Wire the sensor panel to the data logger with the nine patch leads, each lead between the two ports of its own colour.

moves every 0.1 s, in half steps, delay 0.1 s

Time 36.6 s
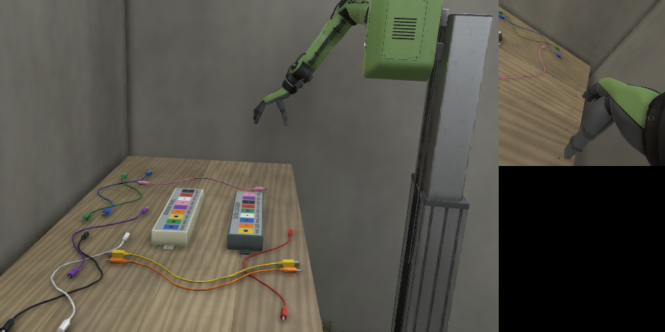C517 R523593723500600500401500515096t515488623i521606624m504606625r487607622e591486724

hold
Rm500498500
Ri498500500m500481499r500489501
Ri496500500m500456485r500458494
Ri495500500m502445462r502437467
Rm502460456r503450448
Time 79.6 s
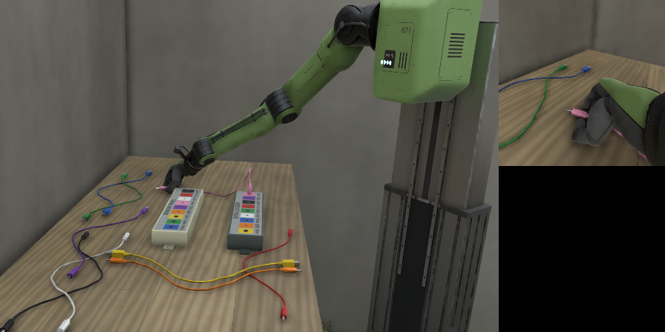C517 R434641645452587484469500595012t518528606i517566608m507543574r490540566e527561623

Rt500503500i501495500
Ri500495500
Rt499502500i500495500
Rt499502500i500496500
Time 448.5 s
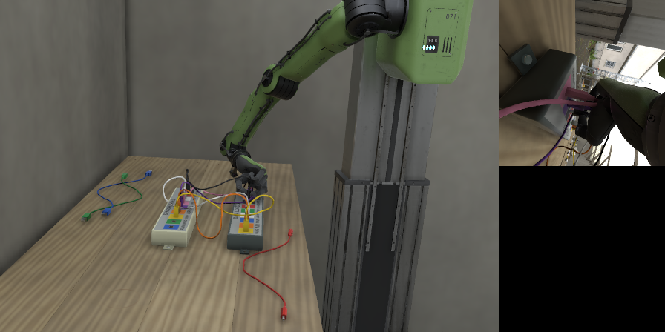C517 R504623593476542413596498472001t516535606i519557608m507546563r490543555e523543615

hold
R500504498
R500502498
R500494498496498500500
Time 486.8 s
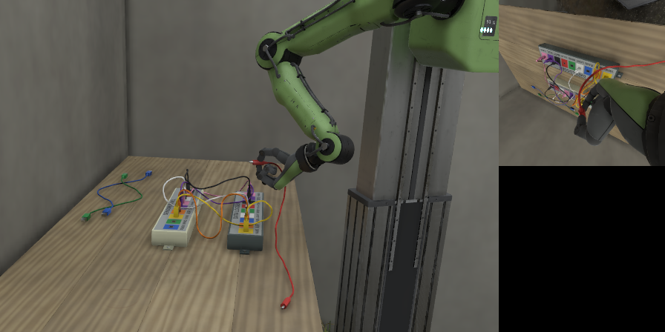C517 R507585545412485545492598517002t518534606i519558608m507546562r490543555e518520558

B506500482
B509500472
B512500464
R502500500 B514499456
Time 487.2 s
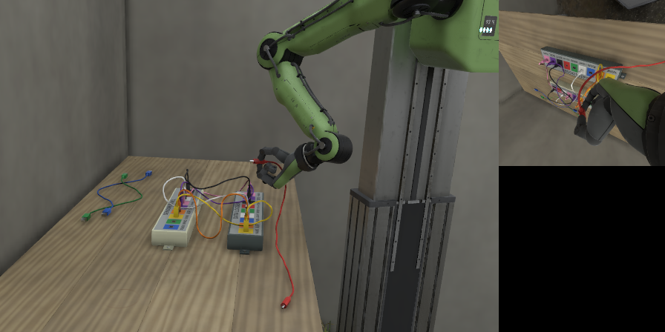C517 R508585549414485549493598518002t518534606i519558608m507546562r490543555e520520561

B517499449
R500500502 B519499443
B521499437
B523499430
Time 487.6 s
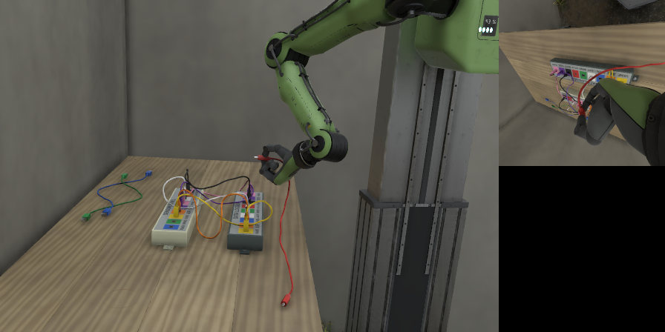C517 R511585558423485562496598519002t518534606i519558608m507546562r490543555e525520569

B524498425
B525498422
B526498422
B527498421
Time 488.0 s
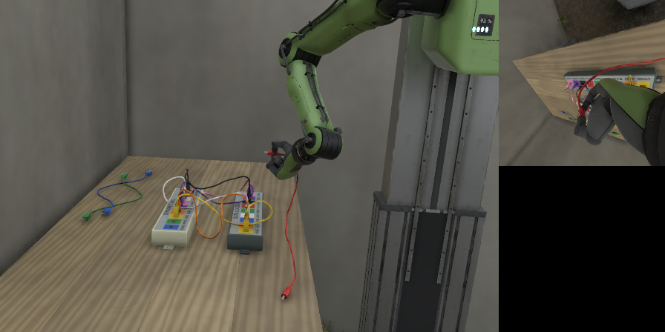C517 R518585572439485578500598519002t518534606i519558608m507546562r490543555e534520579

R502500500 B526498420
B526498421
B525498422
B524498426
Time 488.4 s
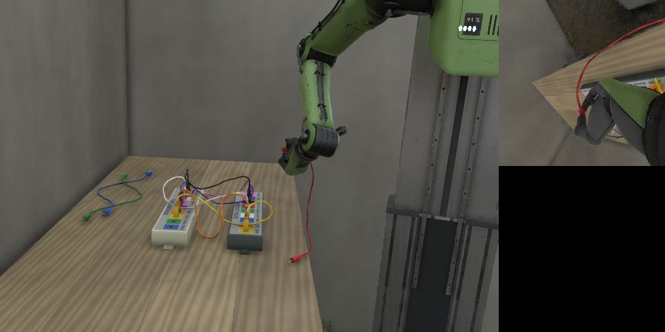C517 R530585584460485590505598518002t518534606i519558608m507546562r490543555e547520587

B523498430
R500500500500500500500 B521498435
B519498441
R500500500 B517499448
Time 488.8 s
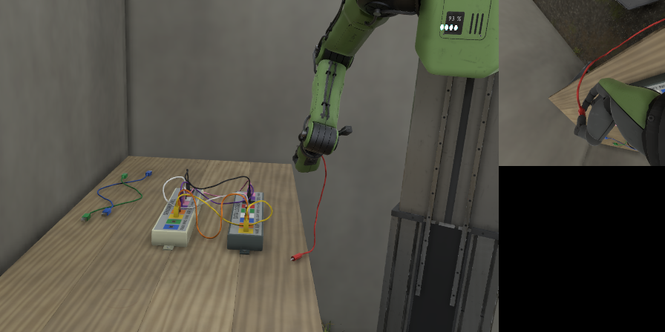C517 R542585592480485597509598517002t518534606i519558608m507546562r490543555e559520591

R500500500 B515499456
B512499463
B509499471
R500500500 B506499480
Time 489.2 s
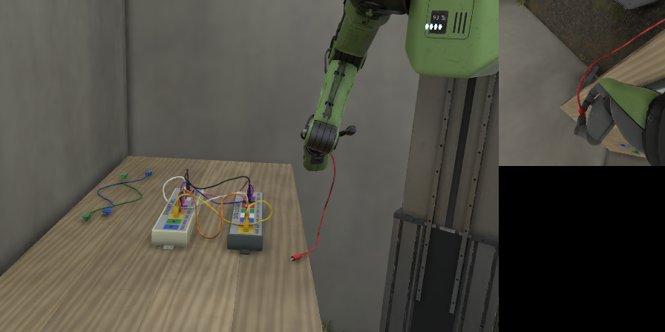C517 R550585595494485599511598515002t518534606i519558608m507546562r490543555e567520592

R500500500 B503499489
R498500500
hold
hold
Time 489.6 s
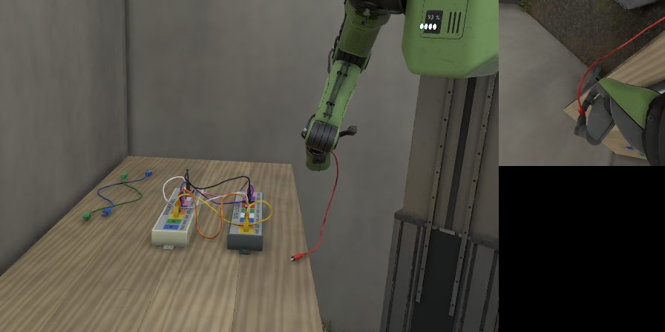C517 R552585596497485599512598515002t518534606i519558608m507546562r490543555e569520592

hold
hold
Rt502508497r500500501 B500500500
R496502498500496494500
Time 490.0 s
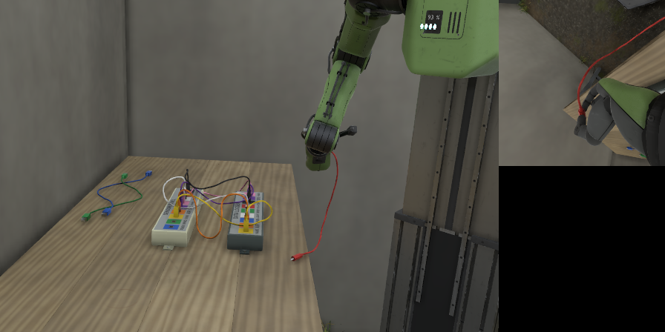C517 R552585596498485599512598515002t518534606i519558608m507546562r490543555e569520593

R486506496498492484500
R476512492498486474500
R468516490496480466500
R462516490496478460500
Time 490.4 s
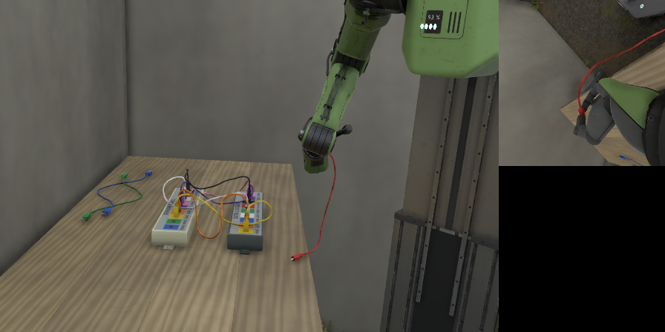C517 R548587595488487598524596515002t519534606i519558608m507546562r490543556e568522591

R460516488498476460500
R460514490500476460500
R460512490500476458500
R460512490500476458500
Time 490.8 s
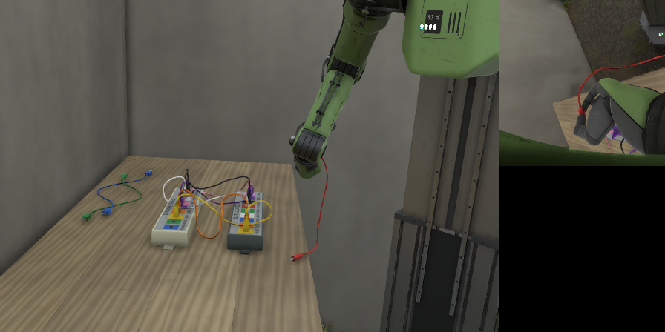C517 R539591593468496595549585520002t519534606i519558608m507546562r490543556e566527589

R458510490498474460500
R458506490498474462500
R456506490500474460500
R456508492502474460500
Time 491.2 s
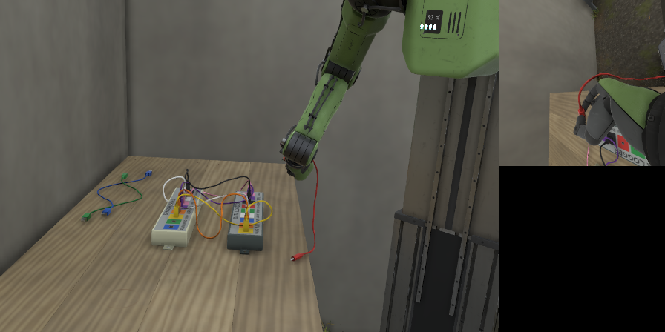C517 R529594590451510587568567531002t519534606i519558608m507546562r490543556e562530587

R454512490502476460500
R452522488504480460500
R450536486504486458500
R458548488504496464500
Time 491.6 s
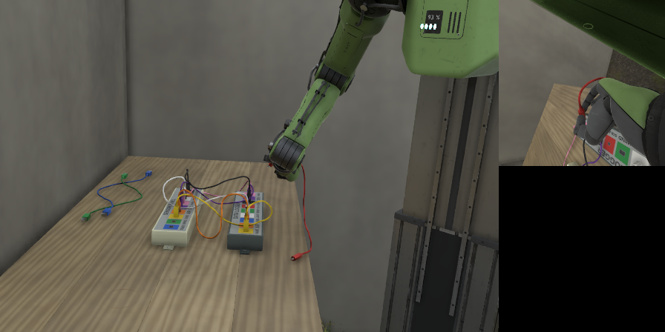C517 R518598588443525578579543544002t519534606i519558608m507546562r490543556e558533584

R472554490504510476500t500509496i501490494
R484554492502514486500t500508496i501491494
R494554494496510494500t501510495i502490493
R500548498494506498500t501512494i502488493
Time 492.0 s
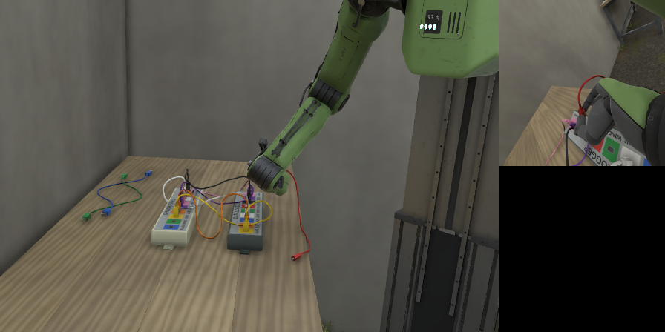C517 R513610586452532582587529540002t518534607i518558608m507546562r490543556e553544573

R502540500494502500500t501514492i503487491
R500526500494500500500t501513493i503487492
R500512498t501508496i502491495r500500499
Rt500508496
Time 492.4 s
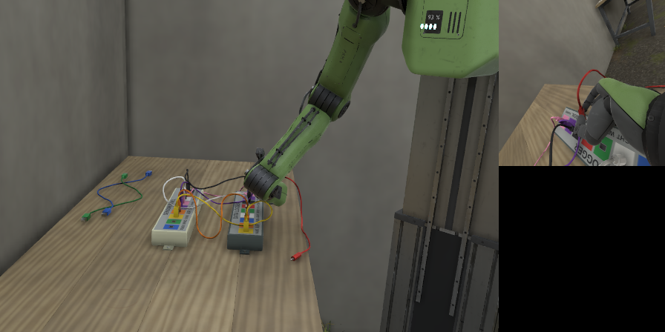C517 R513617587454536581588530537002t519534606i518558608m507546562r490543556e553548569

hold
hold
R494502502496486484500
R484504506490472468500
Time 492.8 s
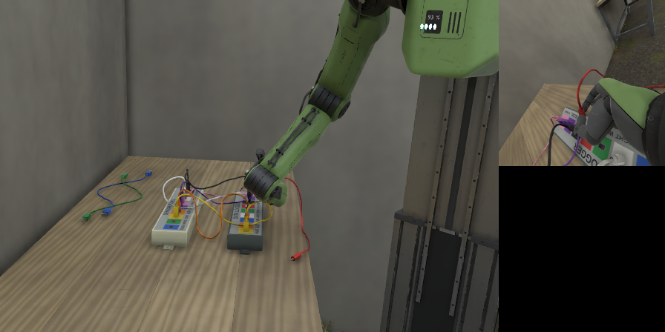C517 R512618586454537580588529537002t518534606i519558608m507546562r490543555e553548569

R480504506490468464500
R482504506492468466500
R484504506492470470500
R486504504494474472500
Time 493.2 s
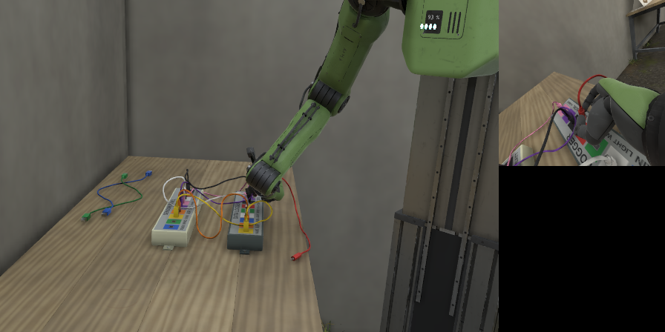C517 R508620587449556565582510556002t518534606i519558608m507546562r490543555e553545572

R488504502496476476500
R488506502494478480500
R488506502496482482500
R490506502498486484500
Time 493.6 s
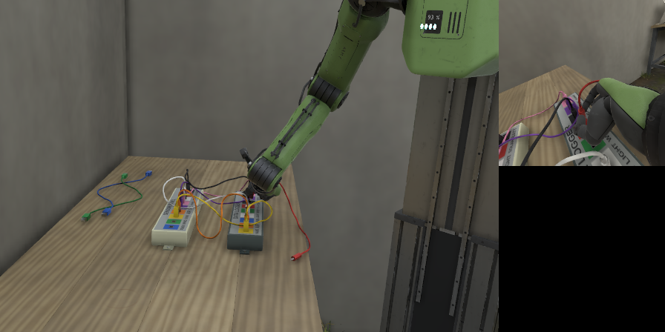C517 R506621588449567553572499570002t518534606i519558608m507546562r490543555e553543575

R494506500498488488500t500509495r500500501
R496506500496490492500
R496506500498494494500
R498504500
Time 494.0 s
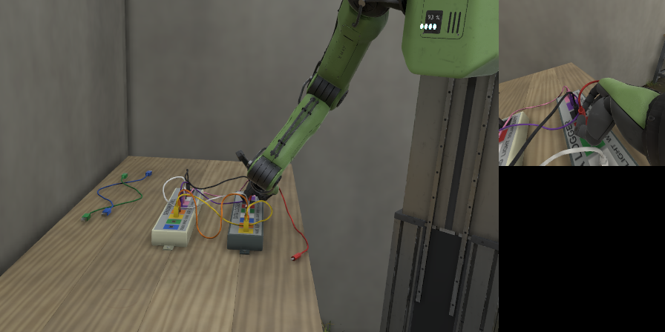C517 R504623588451573548565495575002t518534606i519558608m507546562r490543556e553542576

R500504500
R500502500500498500500
R500500500
R500498500500500500500
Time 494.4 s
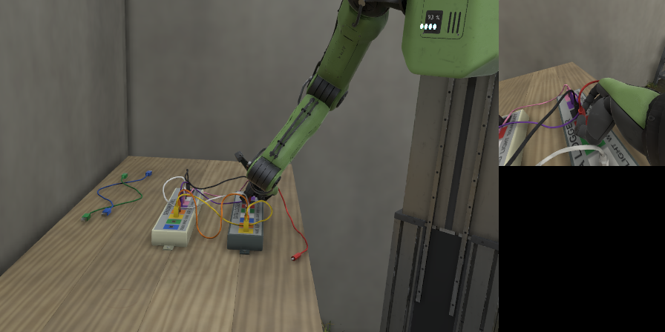C517 R504624588451573547565494576002t518534606i519558608m507546562r490543556e552542575

R500500500
R500502500498498500500
R500506500
R500508502498500500500
R500510500
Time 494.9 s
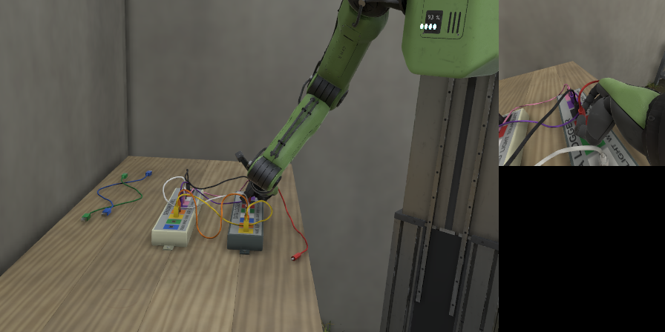C517 R504624588451574546564495577002t518534606i519558608m507546562r490543556e552542576

R500508498498502500500
R500508498500502500500
hold
Rt501511495i502489494
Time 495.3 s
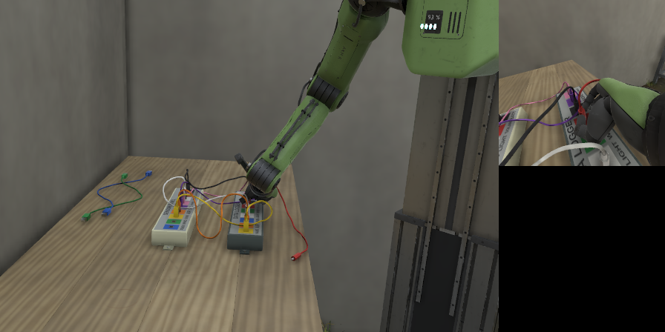C517 R504626588451574546565496576002t518534606i519558608m507546562r490543556e552543574

Rt500513494i502487493
Rt501515492i503486491
Rt501517491i502484490
Rt502519489i503483488
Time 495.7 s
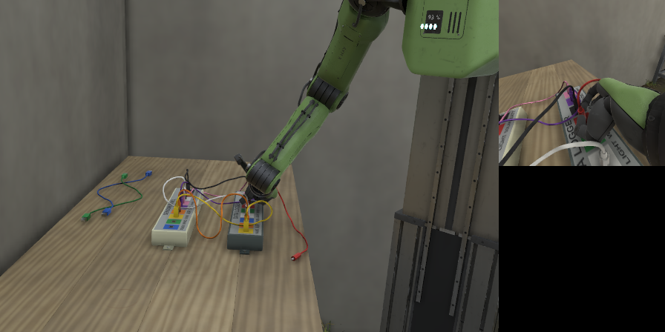C517 R504626588451574546565496576002t518534606i520558608m507546562r490543556e552543574

Ri504482488
hold
hold
hold
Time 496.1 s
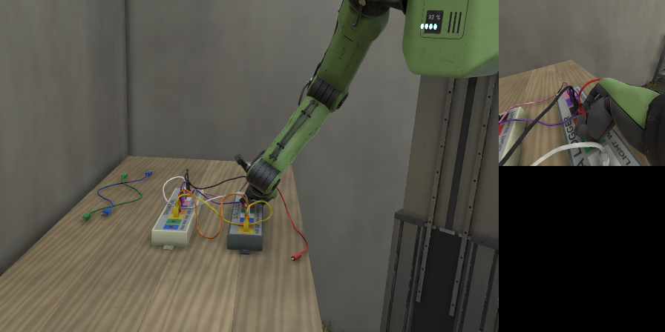C517 R504626588451574546565496576002t519534606i518558608m507546562r490543556e552543574

hold
hold
R500506500500502500500
R498510500
hold
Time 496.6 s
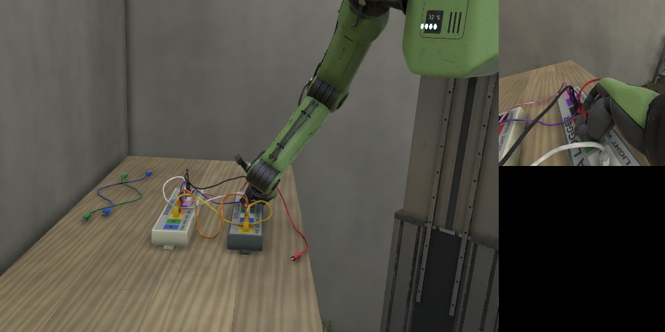C517 R504626588452574546566496575002t519534606i519558608m507546562r490543556e552543574

R498506502
hold
hold
hold
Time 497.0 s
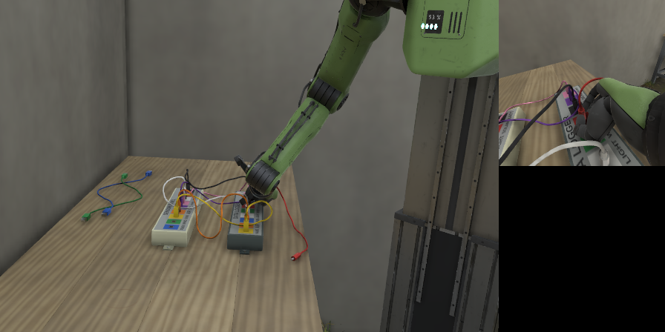C517 R504627588452574547566496575002t519534606i519558608m507546562r490543556e552544573

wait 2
R496510502500502500500
R496514502500504500500t501523485i504479485
R496516502t501524484i505478484
R496514500498502500500
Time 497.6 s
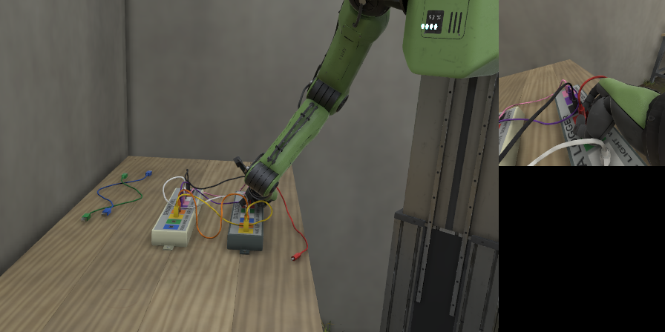C517 R504628588453574547567496574002t519534606i519558608m507546562r490543556e552545572

R496510500
hold
hold
hold
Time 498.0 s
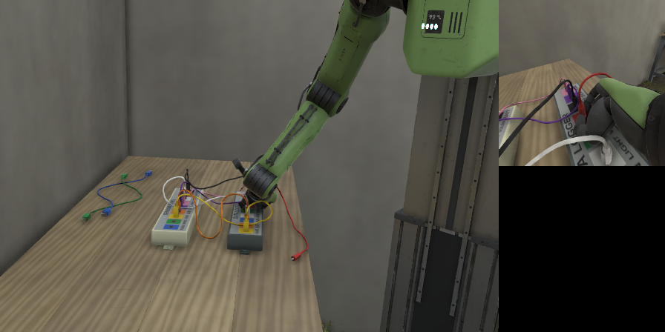C517 R504629588453574548568496573002t520535606i518558608m507546562r490543556e552546571

hold
hold
hold
R498502502t500515492i503486492
R498500502500502502500t500503499i501497499
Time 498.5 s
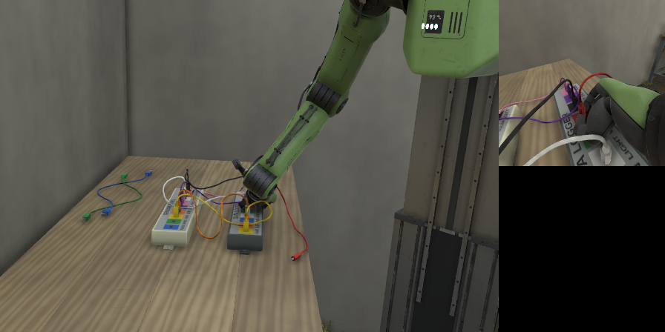C517 R504630588453575548568495574002t520535606i518558608m507546562r489543556e552546571

Rt500499500i500501500
R498500502t500497500i500503500
R498500502500500500500t500495501i499504500
R498498502t499494500i499506500m500499502r500499501
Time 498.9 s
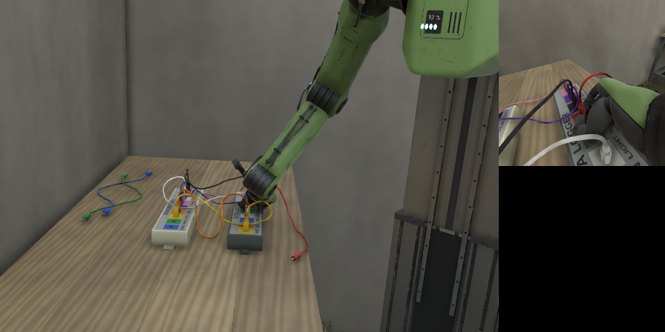C517 R504630588454575548568495573004t520533606i518559608m507546562r490543556e552546571

R500486502498496504500t498497500m500498506r500500504
R504470502498492506500m500498507r500498505
R506456500498486506500m500499507r501497508
R510454496496484504500m500500506r500498506
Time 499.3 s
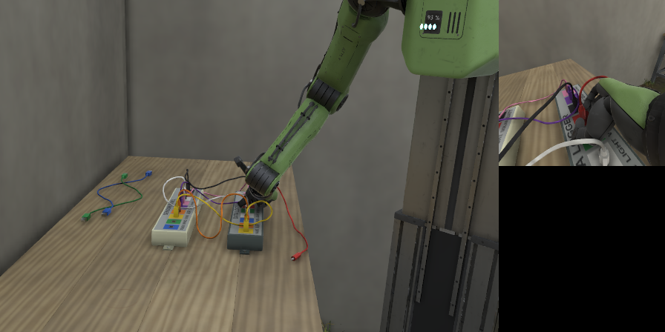C517 R504627588451574546565496576011t519528606i517565608m507543568r490542559e553543574

R510464496496488502500t499500500
R508476496498494502500r500500502
hold
R500496498500498500500i500499500m500500501
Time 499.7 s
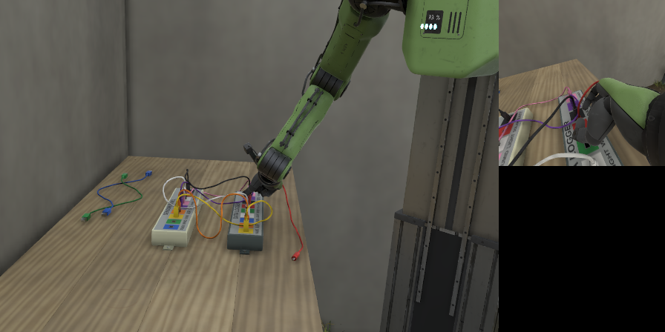C517 R506619586446574539559500581011t518529606i517565608m507543573r490540565e554536581

hold
hold
hold
hold
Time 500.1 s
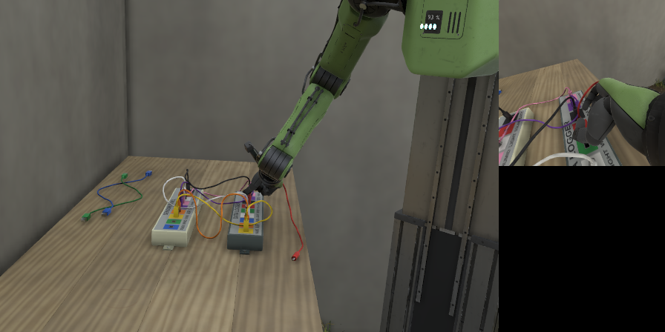C517 R506619586446574539558500582010t517529606i517565608m507543574r490540566e554535582

R498500500
hold
Ri500500499
hold
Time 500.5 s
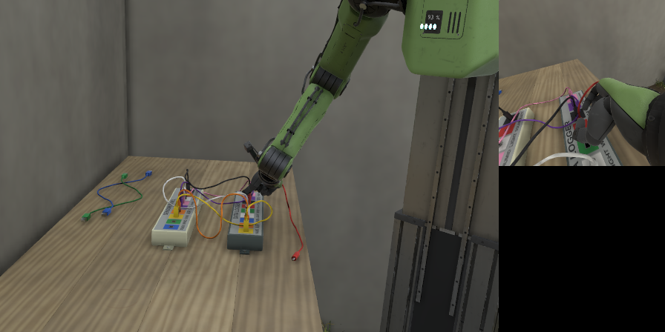C517 R506619586445574539558500582010t517529606i518565608m507543574r490540566e554535582

hold
Rt500500501i499502503
Rt501494509i498510512
Rt501479517i497524517
Rt500467516i499532513
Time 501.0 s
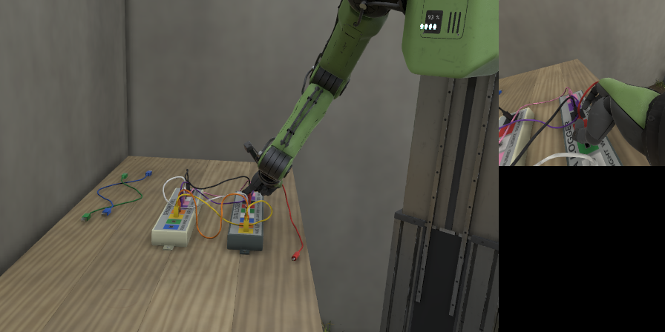C517 R506619586445574539558500582018t518525612i516572616m507543574r490540566e554535582

Rt498468507i500526505
Rt497481500i501516499
Rt497491498
hold
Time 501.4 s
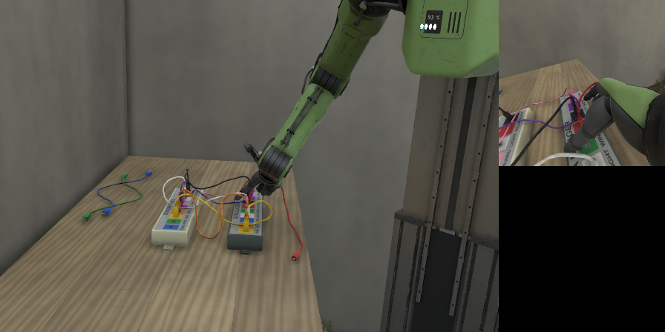C517 R506619586445574539558500582068t516490624i515604624m507543574r490540566e554535582

hold
Rt500499500
Rt500512502i499486502
Rt500516502i499482502
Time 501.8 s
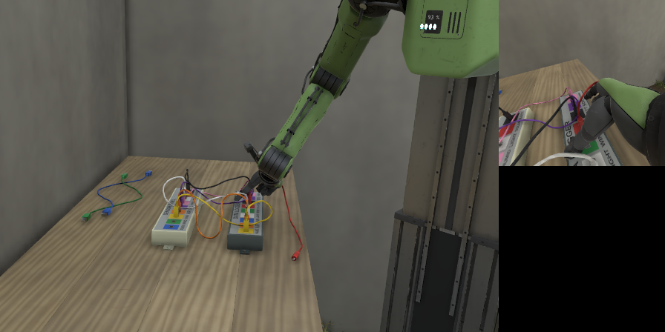C517 R506619586445574539558500582071t515488623i515605624m507543574r490540566e554535582

Rt500514501i500485501
Ri500489500
Ri500489500
Rt500502498i500489500
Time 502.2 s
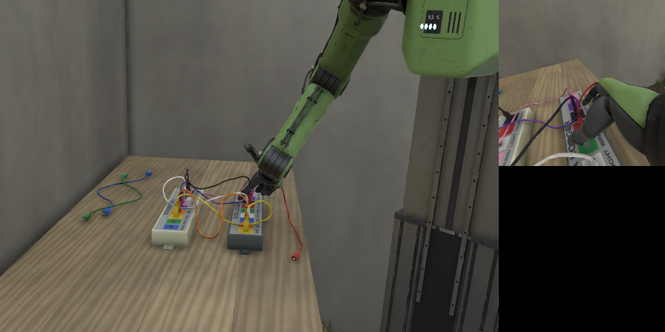C517 R506619586445574539558500582044t515505626i515584626m507543574r490540566e554535582

Rt500508499i500489500
Rt500510500i500487500
Rt500511500i500487500
Rt500511500i500493500
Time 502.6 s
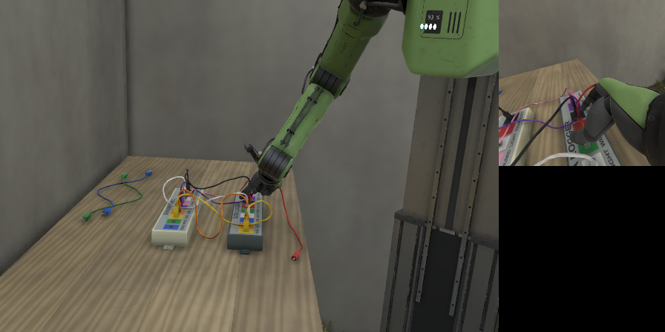C517 R506619586445574539558500582029t515512624i515569626m507543574r490540566e554535582

Rt500510500i500496500
Rt500511500
Ri500498499
Rt501510498i503485496m500500499r500501499
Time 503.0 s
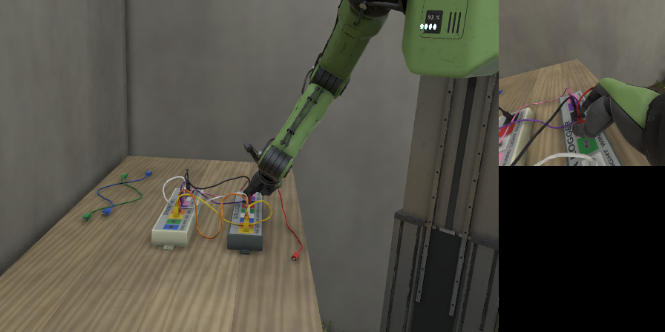C517 R506619586445574539558500582013t515525625i515563626m507543574r490540566e554535582

Rt500503500i500499500m499500500r500501500
Rt501509498i501493498m500500499r500500499
Rt499500501i498508502m500500501r500500501
Ri499506501
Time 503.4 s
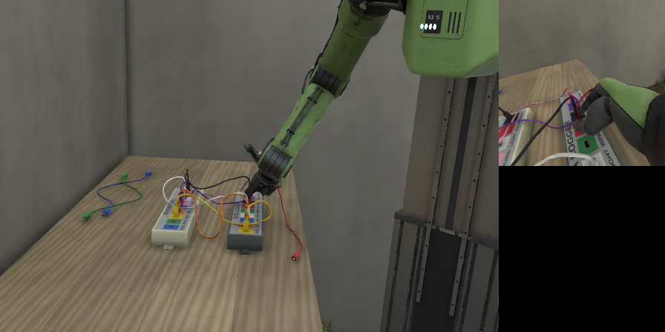C517 R506619586445574539558500582001t516534623i516556624m506543574r490540565e554535582

hold
Rt500499500
hold
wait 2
Rt500505500i500495500
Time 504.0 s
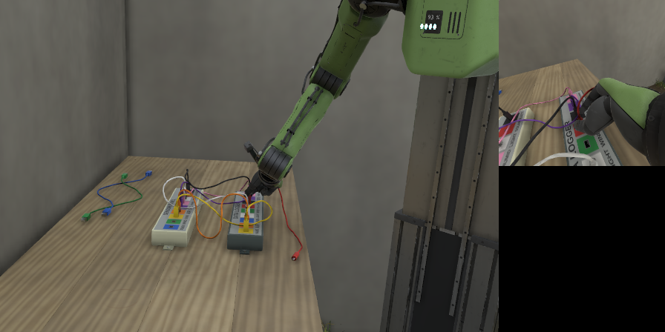C517 R506619586445574539558500582007t515531624i515562625m506543575r490541566e554535582

hold
Rt500505500i501495500
Rt500504500i501495500
Rt500504500i501495500
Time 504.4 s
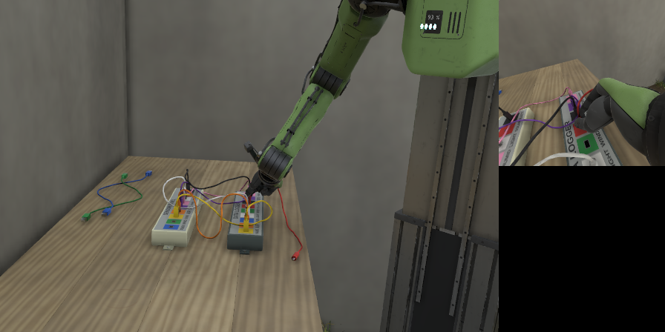C517 R506619586445574539558500582000t515536624i516557626m506543575r490541566e554535582

Rt500504500i500494500
Rt500504498i500495498m500500499r500500499
Rt501510497i502489496m500500497r500500497
Rt501515495i502486494
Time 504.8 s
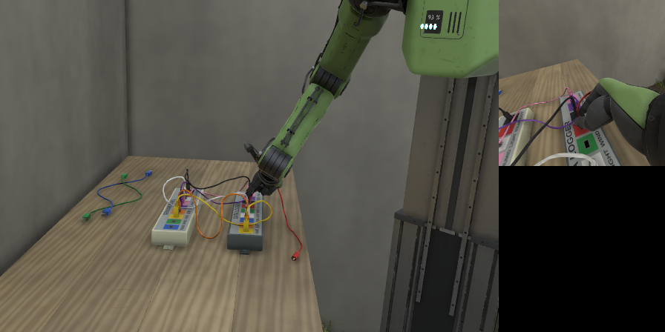C517 R506619586445574539558500582000t515537625i516555626m506543574r490541566e554535582

Rt501514496i502486495m500500497r500500497
Rm500500497r500500497
Rm500500497
Rm500500497r500500497
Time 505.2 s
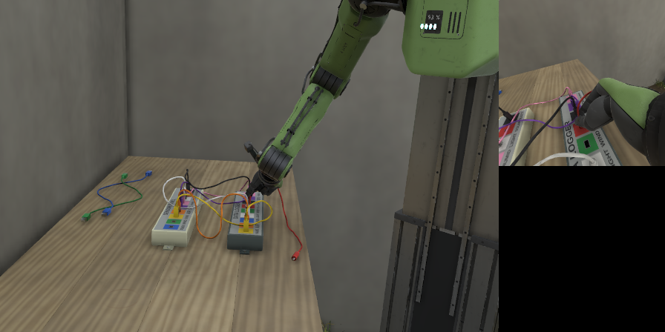C517 R506619586445574539558500582000t515538625i516554626m506544570r490541562e554535582

hold
Rm500500497r500501497
R498504500500502500500t502523491i504477490m500500497
R498512500t505535482i508465480
R496518500500504500500t506541476i509460474m500501498r500501499
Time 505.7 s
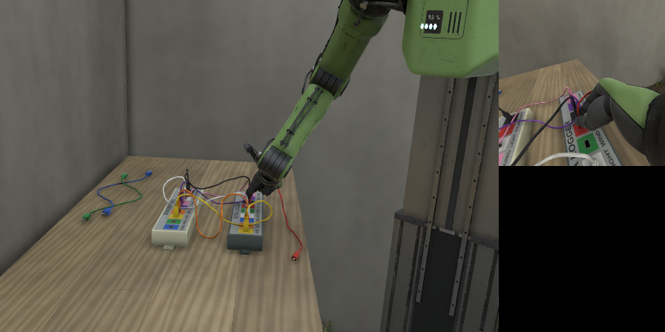C517 R506619586446574539559500581000t516539625i517554626m506544566r490542558e554536582

R494524502498504500500m500501498r500501499
R492524502r500501498
R494518504498502498500
hold
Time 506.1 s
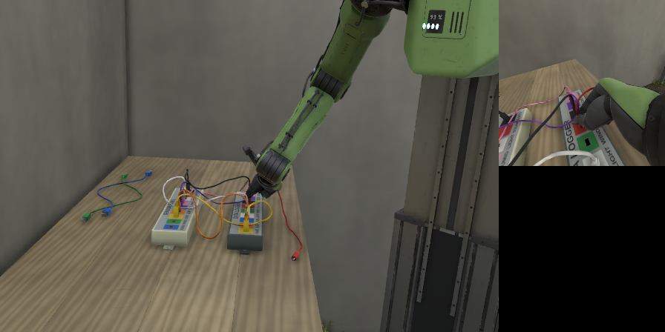C517 R506620586446574541560500580000t517540624i517554626m506545564r490543556e554538580

hold
R496510502498498498500t504539477m500500499
R498506500t502528486i506471484m500500502r500499502
R498504502t499505496i501494495m500498505r500498506
